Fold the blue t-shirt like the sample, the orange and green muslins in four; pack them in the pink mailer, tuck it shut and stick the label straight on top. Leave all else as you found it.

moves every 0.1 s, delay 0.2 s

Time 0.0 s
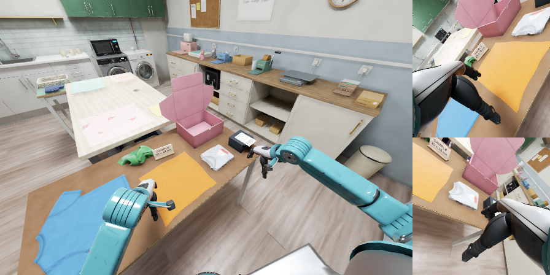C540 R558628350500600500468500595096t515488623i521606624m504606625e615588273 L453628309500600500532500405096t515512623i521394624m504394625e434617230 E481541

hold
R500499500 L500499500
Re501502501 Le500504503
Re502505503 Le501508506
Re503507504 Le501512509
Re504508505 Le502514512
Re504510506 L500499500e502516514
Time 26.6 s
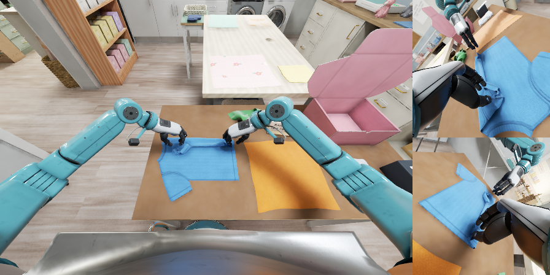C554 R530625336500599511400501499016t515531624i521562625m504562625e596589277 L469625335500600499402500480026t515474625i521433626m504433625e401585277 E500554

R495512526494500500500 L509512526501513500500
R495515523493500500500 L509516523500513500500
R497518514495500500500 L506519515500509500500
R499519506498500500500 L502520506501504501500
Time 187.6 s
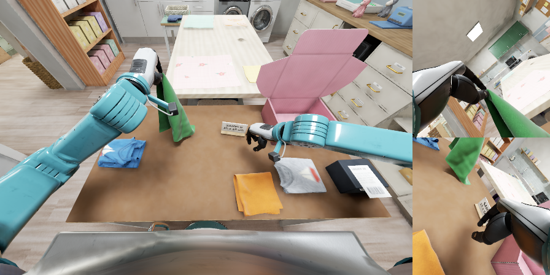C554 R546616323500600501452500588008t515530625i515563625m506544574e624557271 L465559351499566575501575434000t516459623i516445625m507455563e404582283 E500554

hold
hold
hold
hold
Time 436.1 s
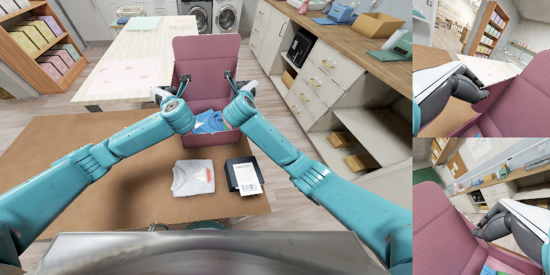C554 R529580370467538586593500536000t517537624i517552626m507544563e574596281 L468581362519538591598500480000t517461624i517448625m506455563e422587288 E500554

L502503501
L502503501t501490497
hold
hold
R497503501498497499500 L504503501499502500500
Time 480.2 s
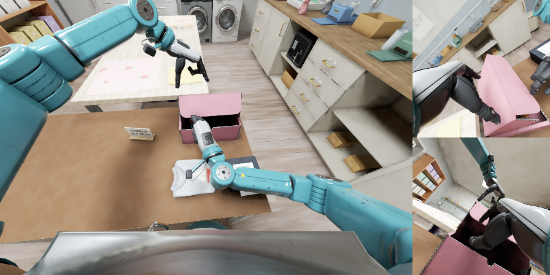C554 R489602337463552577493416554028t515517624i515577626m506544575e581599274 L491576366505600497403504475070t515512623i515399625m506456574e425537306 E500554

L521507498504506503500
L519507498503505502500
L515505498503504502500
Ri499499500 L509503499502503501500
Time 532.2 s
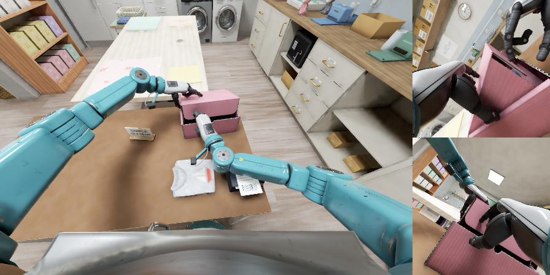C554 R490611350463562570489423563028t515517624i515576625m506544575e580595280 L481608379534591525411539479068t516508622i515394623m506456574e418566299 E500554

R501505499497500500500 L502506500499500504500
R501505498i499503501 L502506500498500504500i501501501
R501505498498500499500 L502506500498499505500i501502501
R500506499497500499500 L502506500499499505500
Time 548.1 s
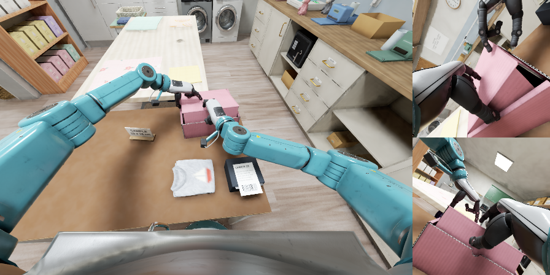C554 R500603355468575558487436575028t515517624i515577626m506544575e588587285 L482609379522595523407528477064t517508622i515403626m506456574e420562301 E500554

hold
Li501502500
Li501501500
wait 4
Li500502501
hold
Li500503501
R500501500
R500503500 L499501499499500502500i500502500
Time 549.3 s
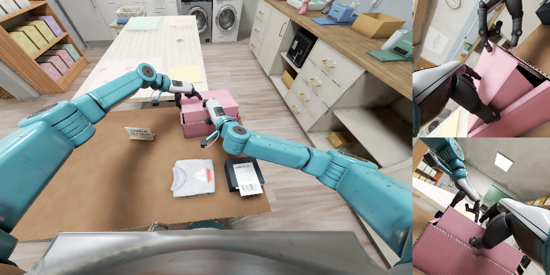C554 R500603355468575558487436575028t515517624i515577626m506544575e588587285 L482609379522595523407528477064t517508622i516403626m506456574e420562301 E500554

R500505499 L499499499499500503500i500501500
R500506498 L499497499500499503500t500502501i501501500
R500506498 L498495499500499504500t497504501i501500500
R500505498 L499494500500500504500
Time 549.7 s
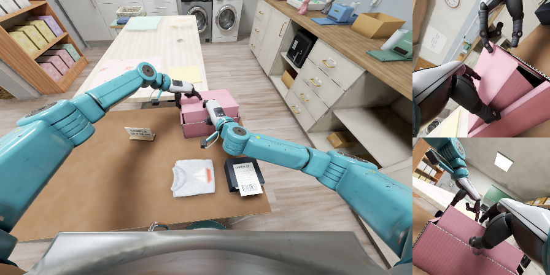C554 R500605354469575558487436575028t515517624i515577626m506544575e588587284 L482609378519596522406525476064t519508622i515403626m506456574e419561301 E500554

R500506499 L500495500499500504500i500495499
R501507499 L501496500499500504500i500492498
R500506499i500497500 L501496500500500504500i499492498
R500506499 L501497501500500504500
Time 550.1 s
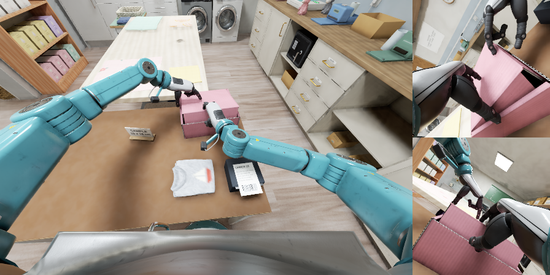C554 R500606354468575559487435575029t515517624i515578626m506544575e588589283 L481607378514597522405519476069t516512623i516401625m506456574e419558302 E500554

R500506499 L503499501500500504500
R501506499 L504500500499500504500
R501505499 L505499501500501504500
R500504499i499497499 L506499501500501503500
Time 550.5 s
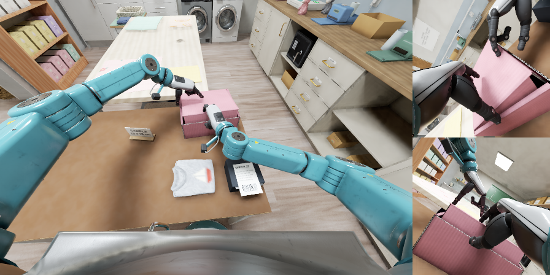C554 R500609353468575558487436575028t515517624i515577626m506544575e588590282 L482606379509597521404514476072t516512623i515394624m506456574e421556303 E500554

R500504500 L507500501500501503500
R500504500 L506501501
R500503499i500498500 L506500501500501502500
R500503499 L506500501500501502500
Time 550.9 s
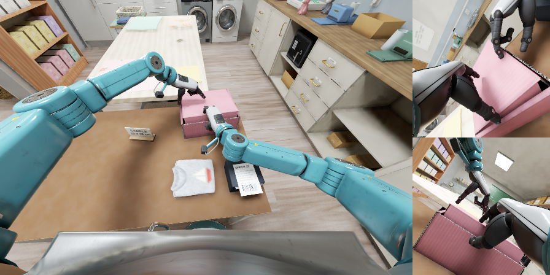C554 R500610353468575558487436575028t515517624i515576625m506544575e588590282 L484606379504598521403509477072t516512623i515394624m506456574e424555304 E500554

R500503499e501498502 L506500501500501502500
R500504500 L507500500
R500503500 L506500501500501501500
R500503500 L506500501500501502500
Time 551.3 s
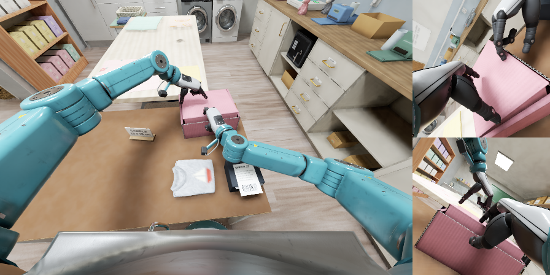C554 R500611353468575559487435575028t515517624i515576625m506544575e588590282 L487606379502598521403507479072t516512623i515394624m506456574e428554305 E500554

R500503500 L506500501
R500503500 L506501501
R500503500i501499500 L506502500500501501500
R500503500 L506502500
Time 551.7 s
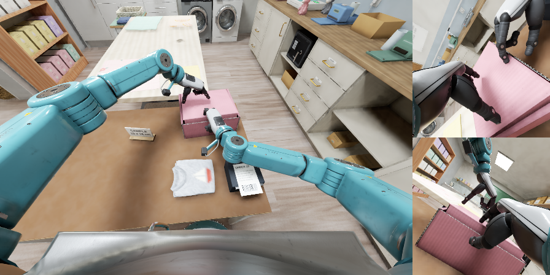C554 R500613353468575558487436575028t515517624i515576625m506544575e588590281 L490606380501598521402505479072t516512623i515394624m506456574e431553306 E500554

R500503500 L506502501500501501500
R500503500 L505502501
R500503500 L506502501499501501500
R500503500 L505502501
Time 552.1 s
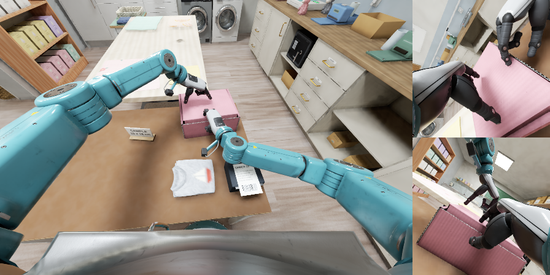C554 R500614352468575558487436575028t515517624i516576625m506544575e588591281 L492606380500598521402504481072t516512623i515394624m506456574e434553306 E500554

R500503500 L506501501
Ri499499500 L505502501
R500502500 L506502500501501501500
R500502500 L506502500
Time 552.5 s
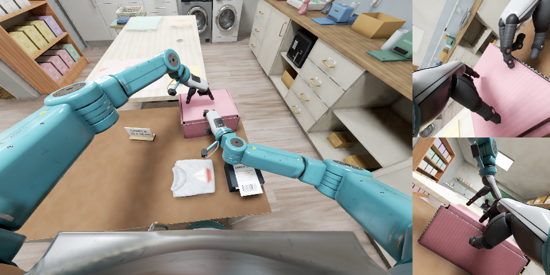C554 R500615352468575558487436575028t515517624i516576625m506544575e588591281 L494607380499598520402503481072t516512623i515394624m506456574e438553307 E500554

R500503500 L506502501
L505502501
R500502500 L506502501
R500502500 L505502501500501501500
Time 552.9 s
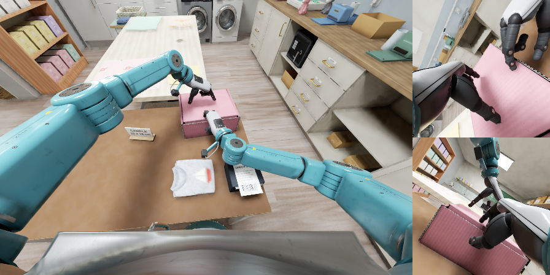C554 R500615352468575558487436575028t515517624i515576625m506544575e588592280 L496608380498598521402502482072t516512623i515394624m506456574e441553307 E500554

R500503500 L506503500
L506502500
R500502500 L505502501
R500502500 L504502501
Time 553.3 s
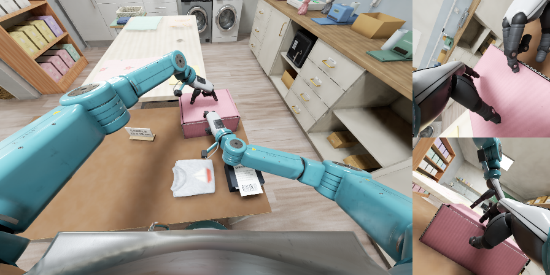C554 R500616352468575558487436575028t515517624i515576625m506544575e588592280 L499609380498598521401501483072t516512623i515394624m506456574e445553306 E500554

Ri500499500 L502501500
hold
hold
hold
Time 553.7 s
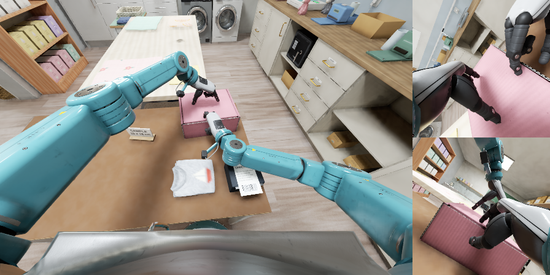C554 R500617352468575558487435575028t515517624i515576625m506544575e588592280 L500609380498598521401501483072t516512623i515394624m506456574e447554306 E500554

Ri501498500
hold
L500500501
hold
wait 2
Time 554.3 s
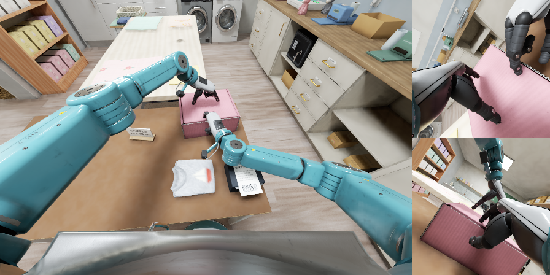C554 R500617352469575558487436575028t515517624i516576625m506544575e588592280 L500609381498598521401501483072t516512623i515394624m506456574e447553306 E500554

hold
R500501500i500498500
R500502500
Ri499498500
R500502500
R500502500
R500503500i500499500
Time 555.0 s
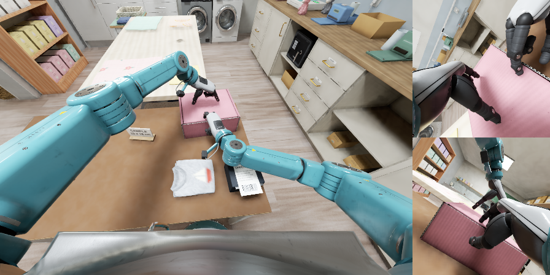C554 R500617352468575558487436575028t515517624i515576626m506544575e588592280 L500609381498598521401501483072t516512623i515394624m506456574e447553306 E500554

Ri500499500
R500502500
L500500501
R500502501
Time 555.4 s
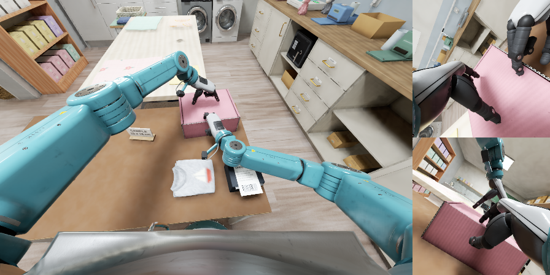C554 R500618352468575558487436575028t515517624i515576626m506544575e588593279 L500609381498598521401501483072t516512623i515394624m506456574e447553306 E500554

hold
hold
R500500500
hold
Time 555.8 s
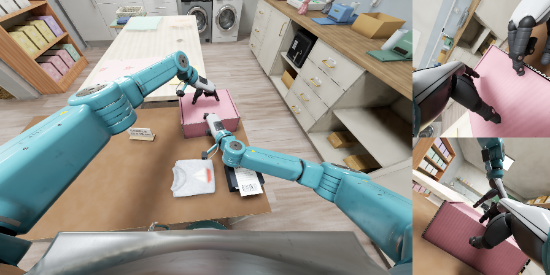C554 R500618352468575558487436575028t515517624i515576626m506544575e587593279 L500609381498598521401501483072t516512623i515394624m506456574e448553306 E500554

hold
R500500500
R500499500 L500502500
R500497499 L500504500
R501496499 L500504500
R501496499i500500499 L500503500
R501497499i500501500 L500503500
R500497499i500501500 L500504500
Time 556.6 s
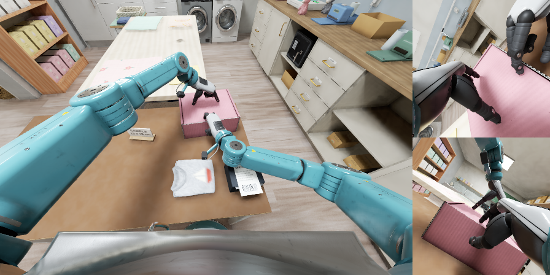C554 R501617352469575558487436575028t515517624i515576626m506544575e588592279 L500611381498598521401501483072t516512623i515394624m506456574e448554306 E500554

R500496499 L500504500
R500496499 L500504500
R501496499 L500503500
R501497499 L500503500500500501500
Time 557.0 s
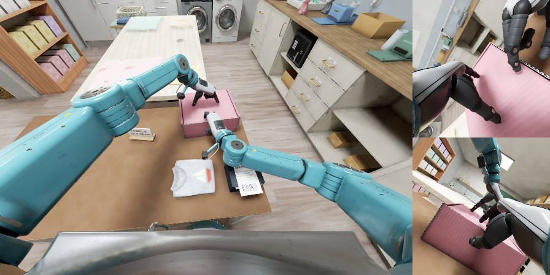C554 R501615351468575558487436575028t515517624i515577625m506544575e588592279 L500612381498598521401501483072t516512623i515394624m506456574e449555306 E500554

R501497498 L500504500
R500497498 L500504500
R500496499 L500504500
R500496499 L500505500
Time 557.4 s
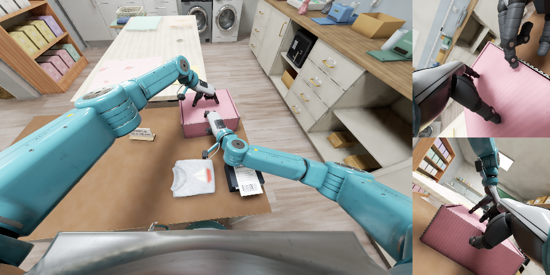C554 R501614351469575558487436575028t515517624i515577625m506544575e589592279 L500614381497598521401500483072t515512623i515394624m506456574e451555306 E500554

R501497499 L500505501
R501498499 L500505500t500499500
R500501501 L500500500i501500500
hold
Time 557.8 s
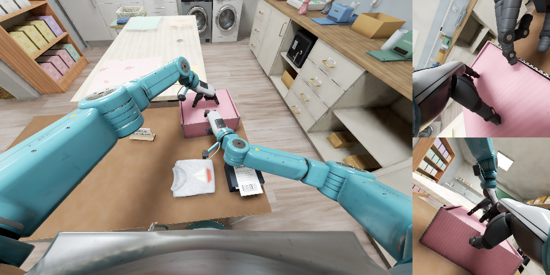C554 R501613350469575558487436575028t515517624i515577625m506544575e590591280 L500614381497598521401500483073t515513623i515394624m506456574e452555306 E500554

Lt500498501
L500501500
hold
R500500500 Lt500498500
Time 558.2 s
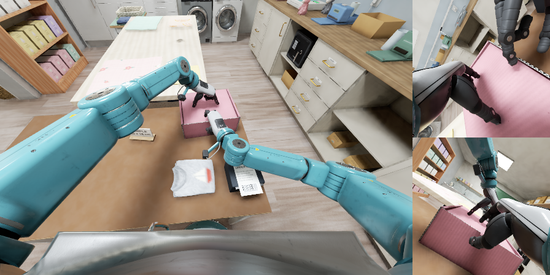C554 R501613350468575558487436575028t515517624i515577625m506544575e589591280 L500614381497598521401500483072t515513623i516396624m506456574e451555306 E500554

R500499499 Li500498499
R503495496501500501500 L500502500t500498500
R506490492503501501500 L500503500
R508487489503501501500 L500503500i500497499
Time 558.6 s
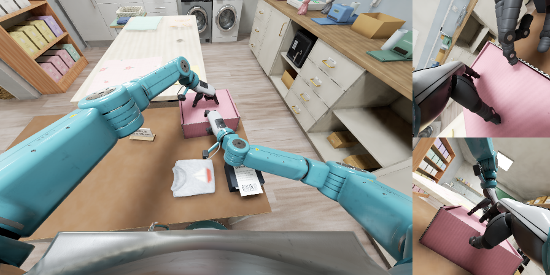C554 R502612350468574559487435575028t515517624i515577625m506544575e590591279 L500614381497598521401500483072t515513622i516396624m506456574e452555305 E500554

R509487488504501501500 L500504500t500497500
R509488487504501501500
R510490486504501502500 Lt500496500i500498499
R510490486504501502500 Lt501495501
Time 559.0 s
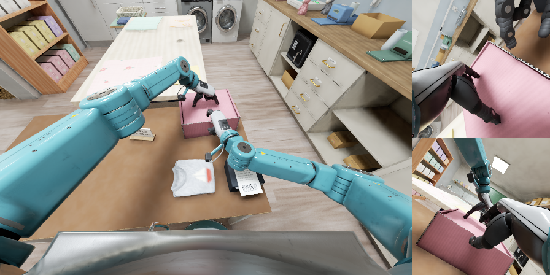C554 R505607345468571563489431572028t515517624i515577625m506544575e594592276 L500614381497598521401500483072t515512622i515394624m506456574e453555306 E500554

R511492486504501501500e512499491 L500504499t501494502
R511493485504501501500e512498491 L500504498
R511495484504501501500 L500504498i500498499
R511496483504501501500 L499504497
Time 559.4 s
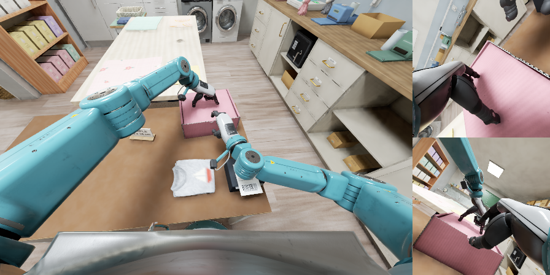C554 R509603339467567567491427568028t515517624i515577625m506544575e599592272 L500614381496598521401500483072t515512622i515395624m506456574e451555306 E500554

R512497483505501502500 L499504496500501499500t502496501
R512499482505500502500 L499504495i501498499
R514501481505500501500 L499504494t504497500
R515502479506500501500 L499504493499501500500t506498501i502497499
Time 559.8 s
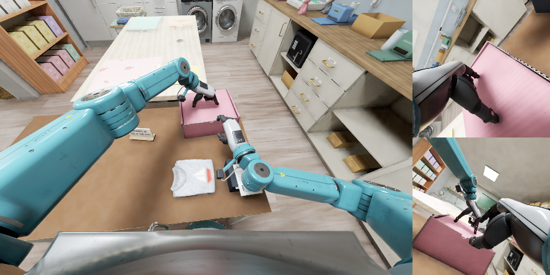C554 R514601332467561572494423563028t515517624i515577625m506544575e604592265 L500614380497598521401500484070t512510623i514395624m506456574e447556306 E500554

R517503478506500502500e517495481 L499504493t507498501
R518503477506499502500 L499504492499501499500t508499501
R519503476506498502500 L498504492
R519503475507498502500 L498504492499501499500t508499500
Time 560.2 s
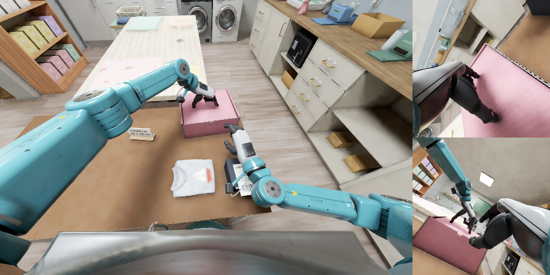C554 R522602322465553577495417556028t515517624i515577625m506544575e612590256 L500614377497598521401500485069t513509623i515395624m506456574e442557306 E500554

R519503475507498502500 L498504492i501497498
R519503475507498501500 L498504491500501499500
R519504475507498501500 L498504491500501499500t506499500
R517505475506498501500 L498504492499501499500i500496498
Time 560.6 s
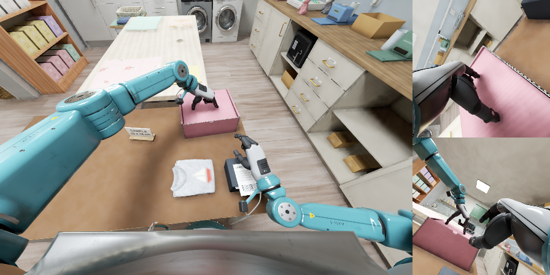C554 R529602312462546580496412548028t515517624i515577625m506544575e619585247 L499614375497598521401500486069t515509623i516395624m506456574e437557306 E500554

R516504475506498501500 L498504492499501499500
R514504476505498501500 L498504492
R512503476505498501500 L498504492499501499500i500495497
R510504476504499501500 L498504492
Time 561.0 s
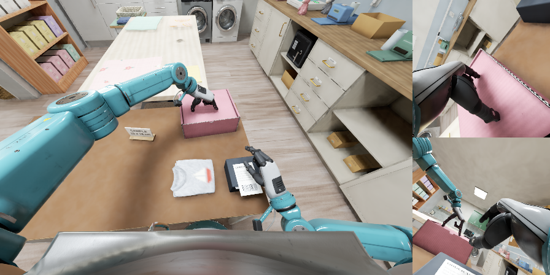C554 R536603301458538583496408540028t515517624i515577625m506544575e624580241 L499614372497598521401500488068t516509623i516396624m506456574e433558305 E500554

R509504475504499501500e503495494 L498504493
R508504474503499501500 L498504493500501499500i500498499
R507504473503499500500 L498503494i500499500
R506505473503499500500 L498503494
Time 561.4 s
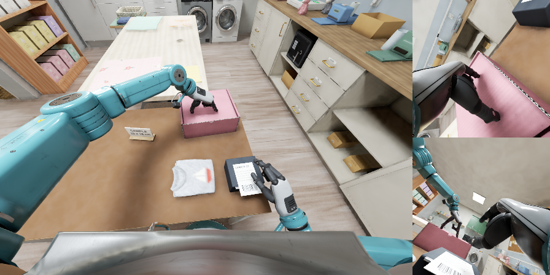C554 R540605291456532584497406534028t515517624i515577625m506544575e626578238 L498614369498598521401500489068t516509623i516395624m506456574e430558305 E500554

R506505474503499501500 L499503495t504499500
R506505476503499501500 L499503496
R505505478503499500500 L499503496
R503506481503499500500 L499503497499501499500
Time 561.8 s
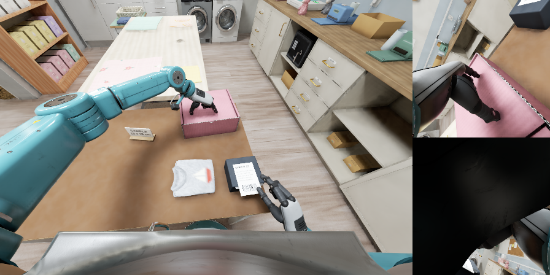C554 R544607278455528585497405530028t515517624i515577625m506544575e626577234 L498615367498598521400500490068t517508622i516394624m506456574e428559304 E500554

R502506484503500500500 Lt503500500
R501507489502500500500
R501509492502500500500 L500503499
R501511494502500500500
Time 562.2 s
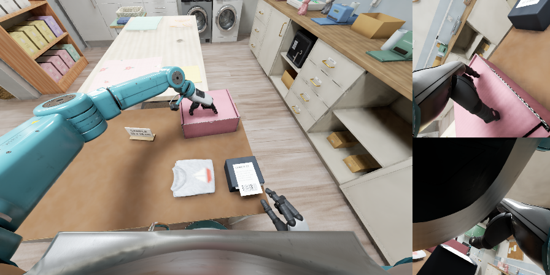C554 R545609272454525585497404526028t515517624i515577625m506544575e625579232 L497615367498598521400500492068t516508622i516394624m506456574e428559304 E500554

R500513495502500500500
R500515496502500500500
R500517497
R500518498501500501500
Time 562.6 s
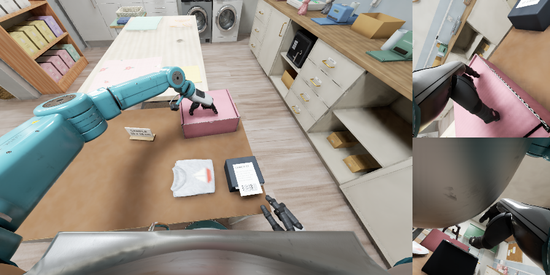C554 R545614269454521586497403523028t515517624i515577625m506544575e623583231 L498615367498598521400500492068t516508622i516394624m506456574e428559304 E500554

R500518499502500501500
R500512500501500500500
R500505500
L499503499
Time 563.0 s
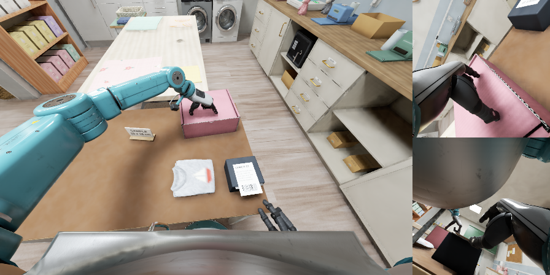C554 R545621268454519586498402520028t515517624i515577625m506544575e620587231 L498615367498598521400500492068t516508622i516394624m506456574e428559304 E500554

hold
hold
hold
hold
hold
Lt503500500
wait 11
Lt504500500
hold
hold
hold
hold
